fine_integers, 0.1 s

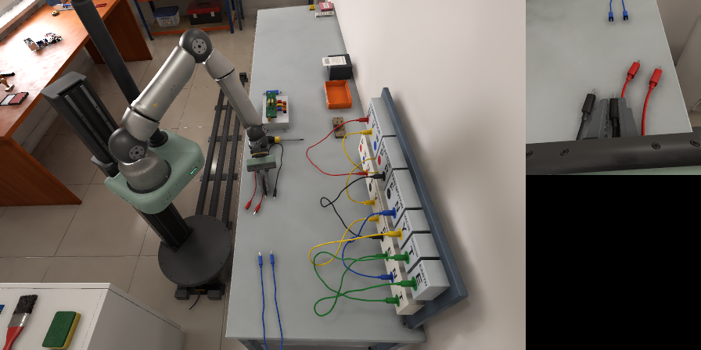R 404 205 820, 50 -64 -58, -79 -61 0, 12. Base. Camera 809 -284 1710, -39 48 -79, 84 53 -10
40441,20518,82031,22275,-10867,11536,1224,0,0,0

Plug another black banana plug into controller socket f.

40410,20532,82003,22264,-10864,11578,0,-2,-2,1
